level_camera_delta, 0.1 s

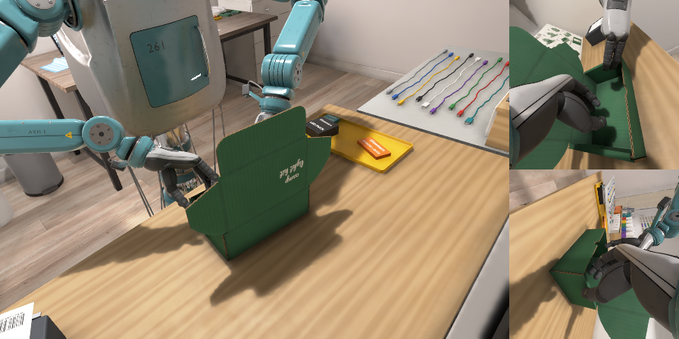R -149 454 514, 39 77 -51, 83 -5 56, 30, tips 15 24 125, 21 69 125, 5 69 125. L -20 446 575, 0 100 0, 40 0 92, 23, tips 15 -28 124, 21 -66 126, 4 -66 125. Base. Camera 537, -5 60 80, 100 8 0

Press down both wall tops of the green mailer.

R495483501514498509498t500501500i500499500m500499500 L526479519497520503501t500501501i500500500m500500500 B500500500
